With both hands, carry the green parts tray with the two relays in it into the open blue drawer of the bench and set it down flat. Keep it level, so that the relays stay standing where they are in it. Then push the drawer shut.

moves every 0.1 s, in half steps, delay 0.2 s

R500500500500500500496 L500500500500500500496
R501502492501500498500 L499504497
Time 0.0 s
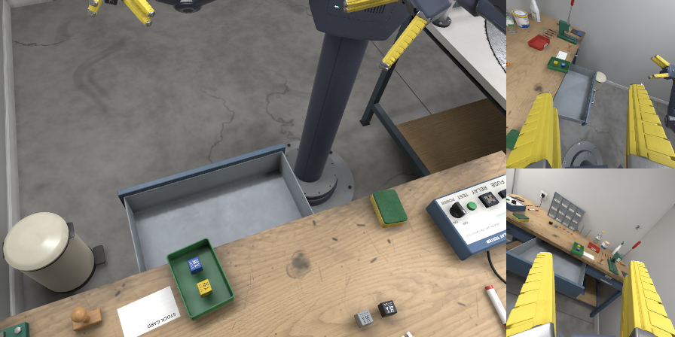C558 R419648456537507407417457464110e443700559 L554617401418550470448460576111e674625388

R503506477504498495487 L496510494501498498487
R505512452509496489500 L493520486501496498500
R505518424514494482485 L491530481502494496485
R506524405520492478500 L491538476502490494500
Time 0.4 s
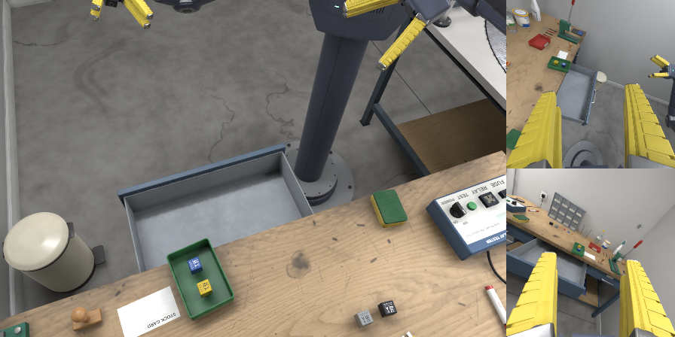C558 R420650451539508408416462461097e441698557 L553619400419550469447460575098e673626388

R505526398526494476486 L488540473501488494486
R506528396527496477500 L488542473501488492500
R509528393529500478486 L488544473503488493486
R509528397532504481500 L488542473503486493500
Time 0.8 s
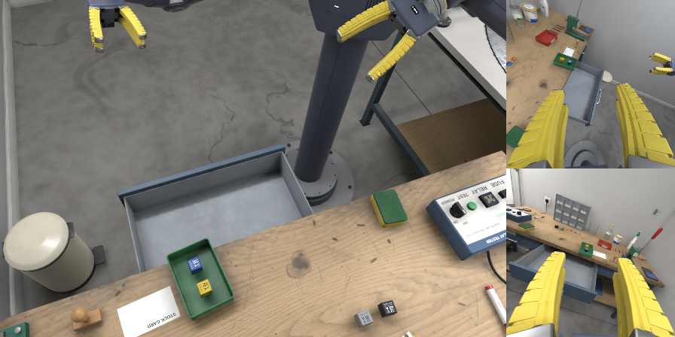C558 R421655430545516412414483452078e431690546 L551628394424554464440462570078e670629387

R512526401534508482485 L488544473502484490485
R514526406535510485500 L488542473502484490500
R515528409533514488486 L488542473502484490486e470504494
R516524422530516491500 L489538476502484490500
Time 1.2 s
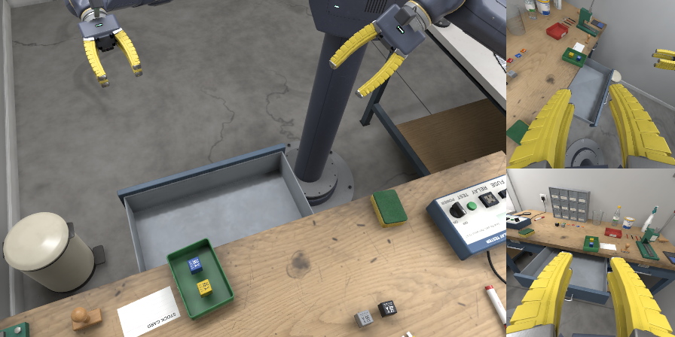C558 R424661409546531417412506454057e421675535 L548637389432560458430465562058e665629386

R516520437527516494500e474432458 L492532479503486493500
R515518445523516497490 L493528482503488493490
R515518450522516499500e487464455 L495526482503490493500
R515518454522516501500e495494446 L492526483501488492500
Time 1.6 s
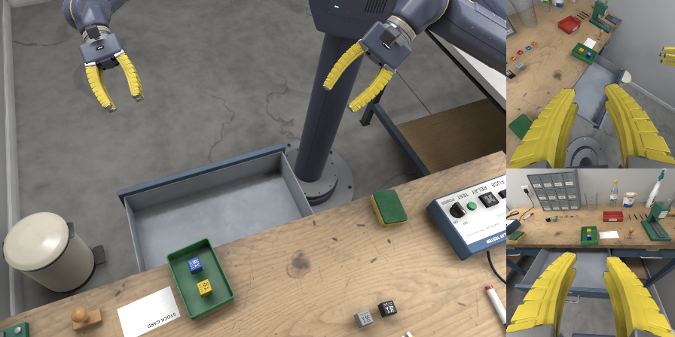C558 R428665395539546420408518466042e415661525 L546644384440565453422468554042e660629385

R517518455522518501490e504520436 L492526483501488494490
R523520451522522499500e505522428 L491530481501486492500
R527522448524526500488e506514420 L490536478504486491488
R527522448525528502500 L490536478504486491500
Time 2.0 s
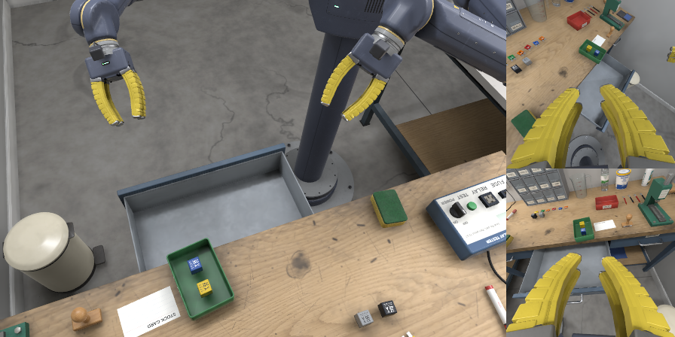C558 R431670385529558424404523482031e415662512 L545650380448568449416472546031e655628384

R528520451524530504493 L492536479503484493493
R531520454524530506500 L492534479501484492500
R532522457522530505500 L490532478502486490500
R533522460520532504500 L490532478502486490500
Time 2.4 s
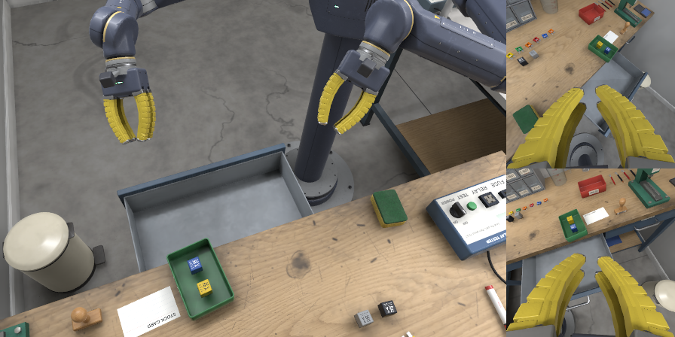C558 R437674375512572431403522506019e418664495 L542657375459573445410476536019e648628383

R534522462519534506500 L492532479502486490500
R533520464519534506500 L492532479503486493500
R535520465517534505500 L492534479503486493500
R538520466515534505500e527474422 L492534479503486493500
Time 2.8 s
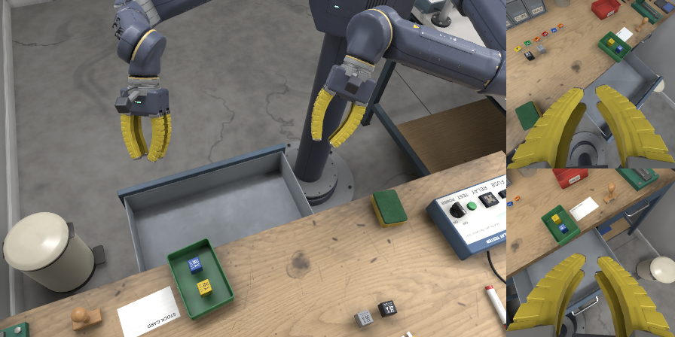C558 R445679366492582443407515535019e422663478 L540665370471577443405482525019e642627383

R538522468513536506500e526462424 L492534479502486490500
R538522468513536506500e530460426 L490534478501486492500
R542524468511536505500e535456424 L491534476501486492500
R543524466511536505500e538448423 L491536476503486493500
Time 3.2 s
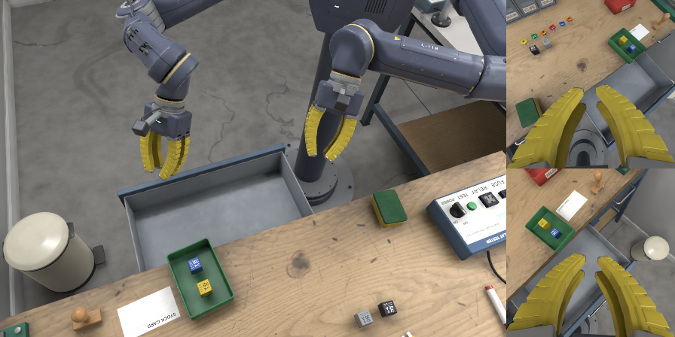C558 R452683360478586454417508556019e429657461 L539671366480579442402487516019e635627383

R543526466509536504500e544448423 L491538476503486493500
R544530463507536505500e553454423 L490542474501486492500
R546538459504536506500e562464422 L489544469502486490500
R546548448498532510500e571478422 L485554463504484491500
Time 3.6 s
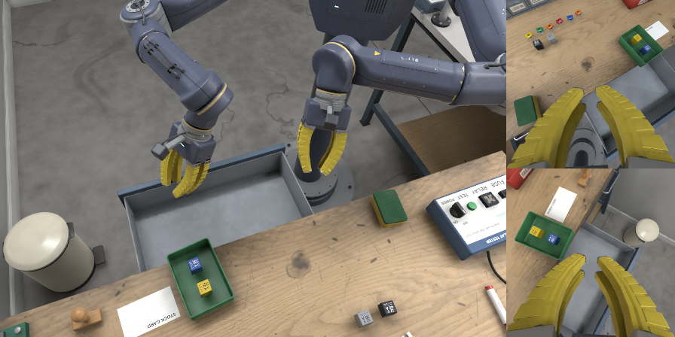C558 R462690352462587469437501578019e438647445 L536681360493581442400494504019e627630383

R542562438493526512500e578492425 L486564457504484491500
R529572434493520510500e574500434 L484564456501488494500
R512574438494514508500e567504446 L485558459500494496500
R497560455e545502467 L489544469
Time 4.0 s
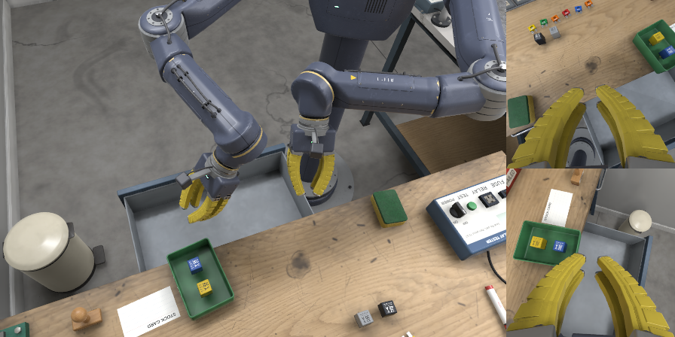C558 R469703339450583474453499588019e454644430 L533693351503583444400500494019e618637385

R491542475497502501500e522502484 L493528480
R492520488e506500496 L498512490
hold
hold
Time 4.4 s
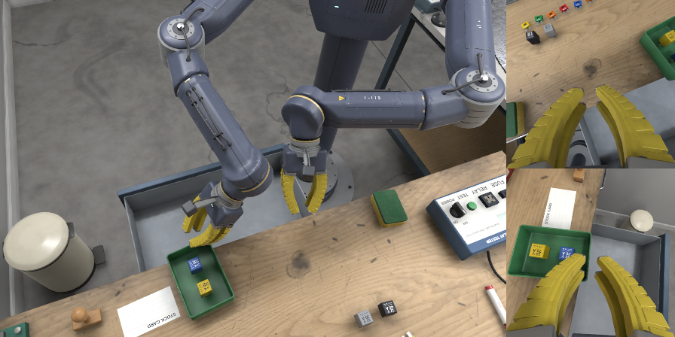C558 R468710334448582474455500589019e461644425 L532698347504583444400500494019e615642386

hold
R496506498
R493512497e503498499
R491524496e506498496
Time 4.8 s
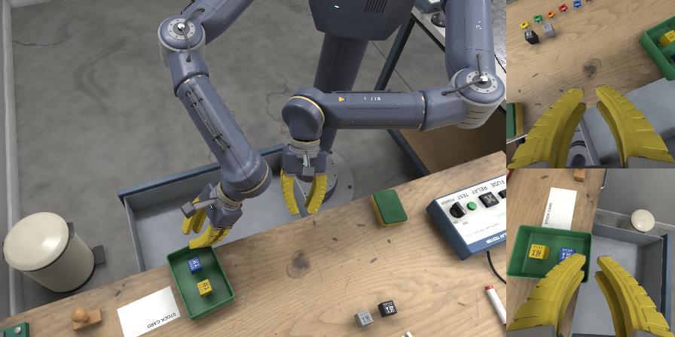C558 R468711334449582474455500589019e460644425 L532698347504583444400500494019e616642386

R489532495e509500493
R487538494e511502494
R490534493e511502494
R492526494e509500495
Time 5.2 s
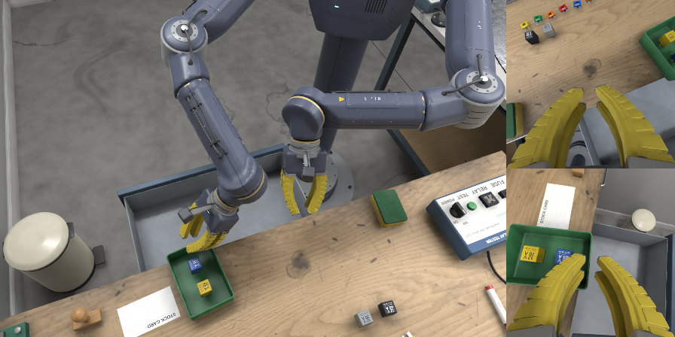C558 R465718333449582474455500589019e462644424 L532698347504582444400500494019e616642386

R494516498500500500481e506498496
R499508497e506494496
R502502496e507492494
hold
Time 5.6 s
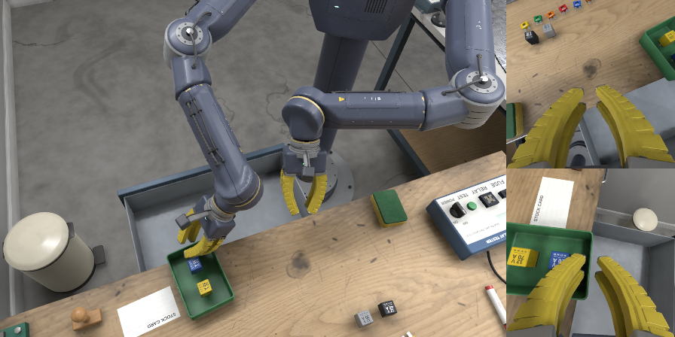C558 R464721332448582474455500589014e464644422 L532698347504582444400500494019e616642386

hold
hold
hold
hold
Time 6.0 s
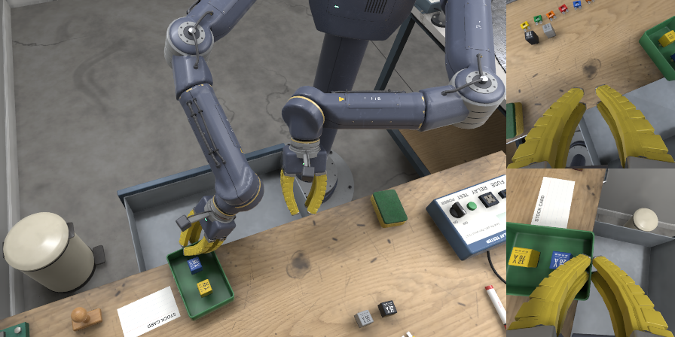C558 R465721332448582474455500589001e464643422 L532698347504582444400500494019e616642386

R500502500491494496500
R500502500484488491500
R500502500479484489500
R501500498479482489500
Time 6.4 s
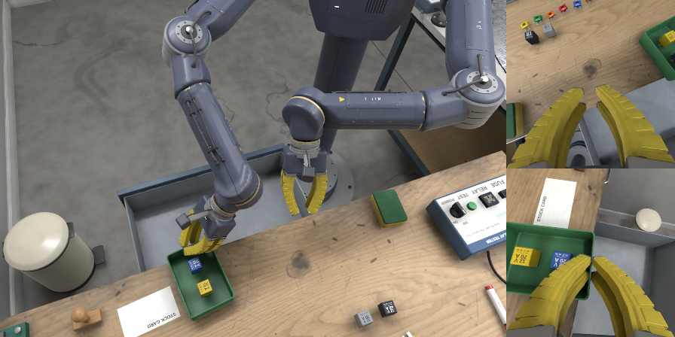C558 R465721332452581468452506587001e460644425 L532698347504582444400500494019e616642386

R501500498482484490500
R500500500486488492500
R500500500488490493500
R500500500490492493500
